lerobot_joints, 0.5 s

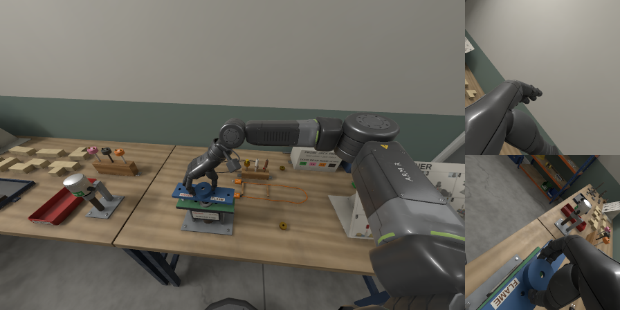R joints 97 34 -97 102 109 -51 -24, 426 -15 1016, 0 -1 -100, 7 100 -1, 46, tips 15 16 124, 24 77 125, 6 78 125, -10 43 56, -22 42 51. L joints 24 119 35 141 -113 51 -20, 334 185 1447, 71 -70 -8, -70 -68 -19, 96, tips 15 12 123, 21 -106 124, 4 -106 125, -13 -107 122, -28 -104 102. Torso joints 325. Base. Head -15 38. Camera 85 -21 1428, 75 -21 -63, -26 -97 1
{"right_j1.pos": 97.4, "right_j2.pos": 34.1, "right_j3.pos": -97.1, "right_j4.pos": 101.6, "right_j5.pos": 108.7, "right_j6.pos": -51.2, "right_j7.pos": -24.2, "right_grip.pos": 48, "right_thumb_x.pos": 15.2, "right_thumb_y.pos": 16.2, "right_thumb_z.pos": 124.4, "right_index_x.pos": 23.8, "right_index_y.pos": 77.3, "right_index_z.pos": 125.3, "right_middle_x.pos": 5.7, "right_middle_y.pos": 77.9, "right_middle_z.pos": 125.3, "right_ring_x.pos": -10.0, "right_ring_y.pos": 43.4, "right_ring_z.pos": 55.5, "right_little_x.pos": -21.8, "right_little_y.pos": 41.8, "right_little_z.pos": 50.5, "left_j1.pos": 24.2, "left_j2.pos": 119.3, "left_j3.pos": 34.7, "left_j4.pos": 140.8, "left_j5.pos": -113.2, "left_j6.pos": 50.7, "left_j7.pos": -20.1, "left_grip.pos": 100, "left_thumb_x.pos": 15.0, "left_thumb_y.pos": 12.0, "left_thumb_z.pos": 123.1, "left_index_x.pos": 21.1, "left_index_y.pos": -105.6, "left_index_z.pos": 124.2, "left_middle_x.pos": 4.0, "left_middle_y.pos": -106.2, "left_middle_z.pos": 125.3, "left_ring_x.pos": -12.6, "left_ring_y.pos": -106.9, "left_ring_z.pos": 121.5, "left_little_x.pos": -28.2, "left_little_y.pos": -104.4, "left_little_z.pos": 102.2, "t1.pos": 324.8, "forward.pos": 0.0, "left.pos": 0.0, "turn_left.pos": 0.0, "pan.pos": -15.0, "tilt.pos": 37.9}

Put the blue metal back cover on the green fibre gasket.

{"right_j1.pos": 96.1, "right_j2.pos": 34.0, "right_j3.pos": -96.6, "right_j4.pos": 101.0, "right_j5.pos": 109.2, "right_j6.pos": -51.3, "right_j7.pos": -26.7, "right_grip.pos": 33, "right_thumb_x.pos": 17.1, "right_thumb_y.pos": 44.8, "right_thumb_z.pos": 117.2, "right_index_x.pos": 22.8, "right_index_y.pos": 61.7, "right_index_z.pos": 122.4, "right_middle_x.pos": 5.4, "right_middle_y.pos": 63.2, "right_middle_z.pos": 121.1, "right_ring_x.pos": -10.3, "right_ring_y.pos": 42.8, "right_ring_z.pos": 55.7, "right_little_x.pos": -21.2, "right_little_y.pos": 41.4, "right_little_z.pos": 51.0, "left_j1.pos": 24.2, "left_j2.pos": 119.2, "left_j3.pos": 34.6, "left_j4.pos": 140.8, "left_j5.pos": -113.2, "left_j6.pos": 50.7, "left_j7.pos": -20.1, "left_grip.pos": 100, "left_thumb_x.pos": 15.0, "left_thumb_y.pos": 11.9, "left_thumb_z.pos": 123.1, "left_index_x.pos": 21.1, "left_index_y.pos": -105.6, "left_index_z.pos": 124.2, "left_middle_x.pos": 4.0, "left_middle_y.pos": -106.2, "left_middle_z.pos": 125.3, "left_ring_x.pos": -12.6, "left_ring_y.pos": -106.9, "left_ring_z.pos": 121.5, "left_little_x.pos": -28.2, "left_little_y.pos": -104.4, "left_little_z.pos": 102.2, "t1.pos": 325.0, "forward.pos": 0.0, "left.pos": -0.1, "turn_left.pos": 0.0, "pan.pos": -15.0, "tilt.pos": 37.9}
